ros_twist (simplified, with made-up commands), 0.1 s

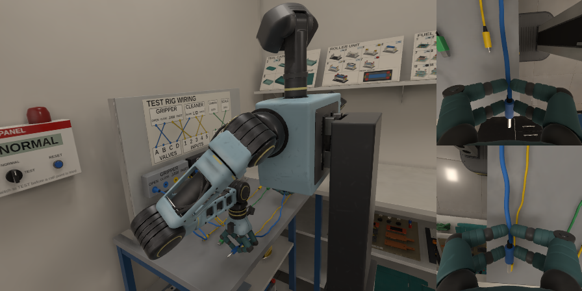R 239 -387 60, 0 0 -100, 99 13 0, 0, tips 19 -8 108, 19 8 107, -19 12 108, -19 -12 107. L 211 90 66, 1 -1 -100, -100 8 -1, 0, tips 18 8 107, 19 -9 107, -19 -12 107, -19 12 107. Base. Camera -187 670 602, 60 -77 -23, -80 -60 -8

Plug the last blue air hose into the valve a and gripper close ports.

right_twist: {linear: {x: 0.087, y: 0.139, z: 0.127}, angular: {x: 0.00, y: 0.00, z: 0.62}}
right_gripper: {position: 0.000}
right_thumb: {thumb_x: 0.000, thumb_y: 0.000, thumb_z: 0.000}
right_index: {index_x: 0.000, index_y: 0.000, index_z: 0.000}
right_middle: {middle_x: 0.000, middle_y: 0.000, middle_z: 0.000}
right_ring: {ring_x: 0.000, ring_y: 0.000, ring_z: 0.000}
left_twist: {linear: {x: -0.009, y: 0.003, z: 0.078}, angular: {x: -0.05, y: -0.07, z: -0.69}}
left_gripper: {position: 0.000}
left_thumb: {thumb_x: 0.000, thumb_y: 0.000, thumb_z: 0.000}
left_index: {index_x: 0.000, index_y: 0.000, index_z: 0.000}
left_middle: {middle_x: 0.000, middle_y: 0.000, middle_z: 0.000}
left_ring: {ring_x: 0.000, ring_y: 0.000, ring_z: 0.000}
cmd_vel: {linear: {x: 0.000, y: 0.000}, angular: {z: 0.00}}
